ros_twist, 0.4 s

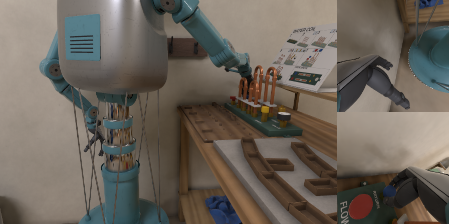R 631 -384 842, 0 1 -100, 96 -28 0, 34, tips 15 22 124, 21 70 126, 4 71 125. L 71 255 554, -52 0 -85, -85 0 52, 96, tips 15 12 123, 21 -106 124, 4 -106 125. Base. Camera -720 -690 1078, 83 50 -25, 52 -85 0

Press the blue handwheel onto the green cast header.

right_twist: {linear: {x: 0.000, y: 0.000, z: -0.008}, angular: {x: 0.00, y: 0.00, z: 0.00}}
right_gripper: {position: 0.019}
right_thumb: {thumb_x: 0.000, thumb_y: 0.000, thumb_z: 0.000}
right_index: {index_x: 0.000, index_y: 0.000, index_z: 0.000}
right_middle: {middle_x: 0.000, middle_y: 0.000, middle_z: 0.000}
left_twist: {linear: {x: 0.000, y: 0.000, z: 0.000}, angular: {x: 0.00, y: 0.00, z: 0.00}}
left_gripper: {position: 0.096}
left_thumb: {thumb_x: 0.000, thumb_y: 0.000, thumb_z: 0.000}
left_index: {index_x: 0.000, index_y: 0.000, index_z: 0.000}
left_middle: {middle_x: 0.000, middle_y: 0.000, middle_z: 0.000}
cmd_vel: {linear: {x: 0.000, y: 0.000}, angular: {z: 0.000}}
